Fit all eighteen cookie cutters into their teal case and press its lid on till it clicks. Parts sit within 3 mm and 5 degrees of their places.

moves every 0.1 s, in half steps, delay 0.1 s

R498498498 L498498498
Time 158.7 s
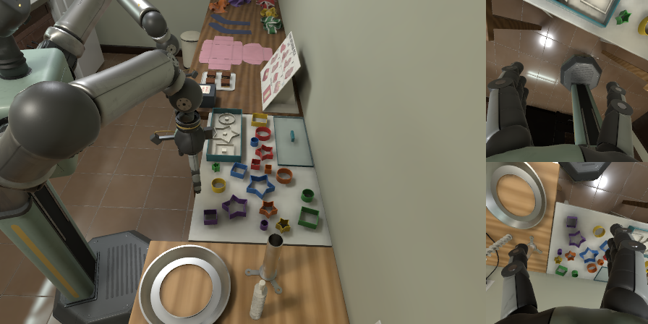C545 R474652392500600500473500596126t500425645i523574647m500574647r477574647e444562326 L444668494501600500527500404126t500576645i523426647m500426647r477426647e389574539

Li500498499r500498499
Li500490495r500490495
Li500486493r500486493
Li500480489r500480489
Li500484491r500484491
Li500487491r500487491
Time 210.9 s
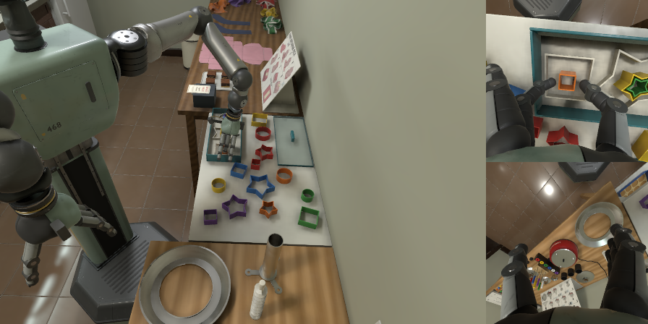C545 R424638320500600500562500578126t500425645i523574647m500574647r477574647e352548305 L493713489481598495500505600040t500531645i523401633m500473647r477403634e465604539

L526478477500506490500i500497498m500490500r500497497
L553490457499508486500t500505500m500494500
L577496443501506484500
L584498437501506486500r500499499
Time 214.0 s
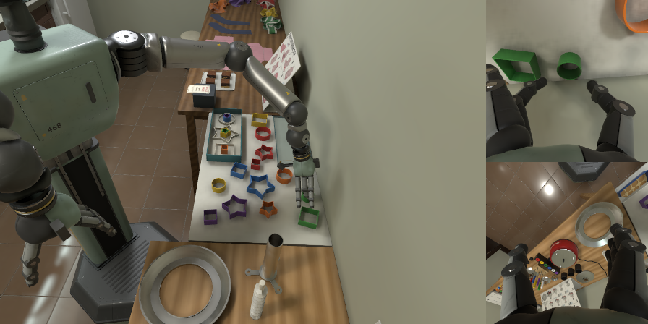C545 R424638320500600500562500578126t500425645i523574647m500574647r477574647e352548306 L575712430534593486529503596064t500542645i523399630m500460647r477398629e502615489

L498532502t500495500m500505500
L498518500t500495500m500505500
Lt500495500m500505500
Lt500495500m500505500
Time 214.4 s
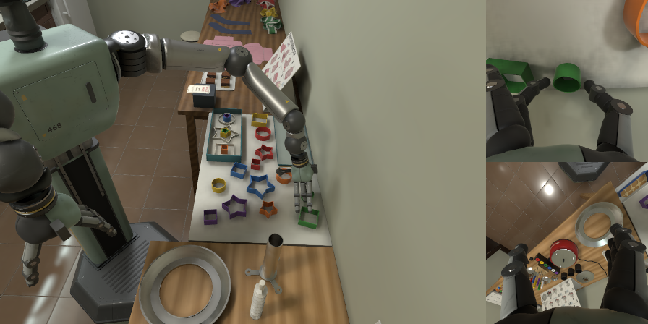C545 R424638320500600500562500578126t500425645i523574647m500574647r477574647e352548306 L575719431534593487528503596052t500536645i523399630m500466647r477398629e502618488

Lt500495500m500505500
Lt500495500m500505500
Lt500495500m500505500
Lt500498500i500500499m500505499r500502502
L496492501i500501501r500503503
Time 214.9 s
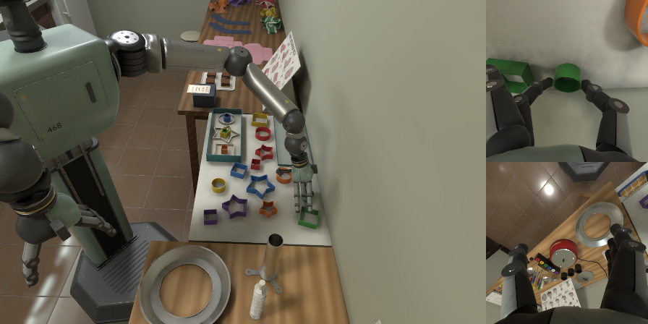C545 R424638320500600500562500578126t500425645i523574647m500574647r477574647e352548306 L575719430535593487528503596043t500531645i523399630m500471647r477398629e502618488

L496468501i500502502r500504504
L496442501t500498499i500501501m500504499r500506505
L493426507500496500500
L483426519500492500500i500501501r500502502
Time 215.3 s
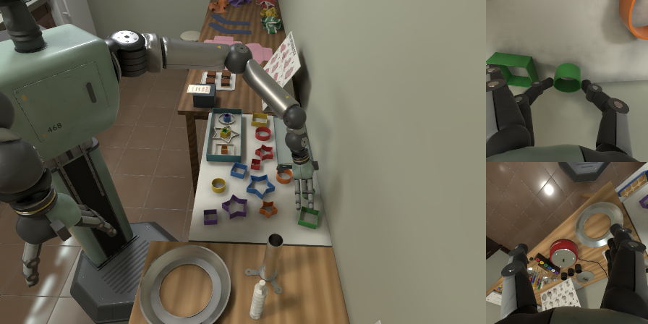C545 R424638320500600500562500578126t500425645i523574647m500574647r477574647e352548306 L575713430535593486528503596043t500532645i523401633m500471647r477401632e502615490

L464452547500488500500r500502502
L445484574500486502500
L435498588500484502500i500501501r500501500
L435500586498484500500r500499499
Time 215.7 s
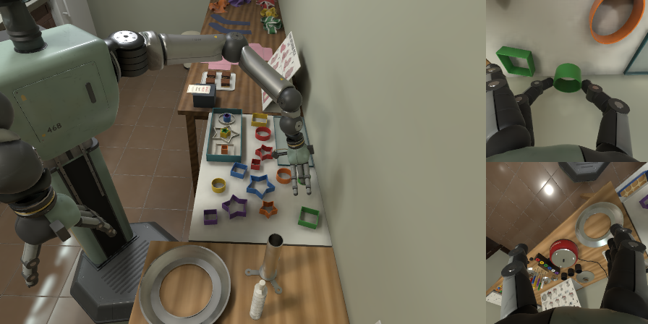C545 R424638320500600500562500578126t500425645i523574647m500574647r477574647e352548306 L568702440535593490520503598043t500532645i523402633m500471647r477404635e498611502

L437500585500484500500
L435498586500484500500
L435498586500486500500
L436498583500486500500
